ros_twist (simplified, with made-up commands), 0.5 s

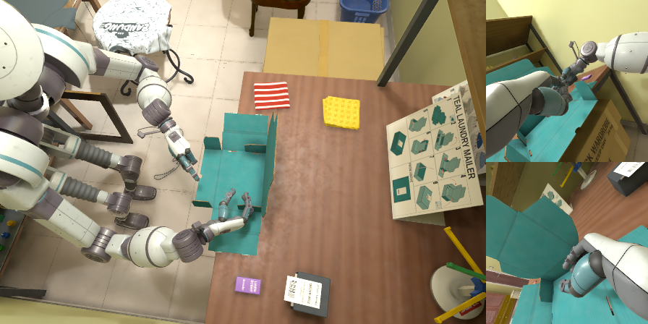R 758 -122 868, 10 98 -18, 95 -15 -28, 28, tips 21 34 153, 30 82 155, 6 82 154. L 555 -16 836, 39 -36 -84, -63 56 -53, 0, tips 44 -96 117, 40 -136 150, 8 -50 80. Base. Camera 849 -447 1881, -8 41 -91, 99 12 -3

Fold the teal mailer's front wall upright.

right_twist: {linear: {x: 0.000, y: 0.000, z: 0.000}, angular: {x: 0.00, y: 0.00, z: 0.00}}
right_gripper: {position: 0.029}
right_thumb: {thumb_x: 0.000, thumb_y: 0.000, thumb_z: 0.000}
right_index: {index_x: 0.000, index_y: 0.000, index_z: 0.000}
right_middle: {middle_x: -0.002, middle_y: 0.002, middle_z: 0.001}
left_twist: {linear: {x: -0.079, y: -0.057, z: -0.200}, angular: {x: -0.19, y: -0.21, z: -0.03}}
left_gripper: {position: 0.000}
left_thumb: {thumb_x: 0.000, thumb_y: 0.000, thumb_z: 0.000}
left_index: {index_x: 0.000, index_y: 0.000, index_z: 0.000}
left_middle: {middle_x: 0.000, middle_y: 0.000, middle_z: 0.000}
cmd_vel: {linear: {x: 0.000, y: 0.000}, angular: {z: 0.000}}
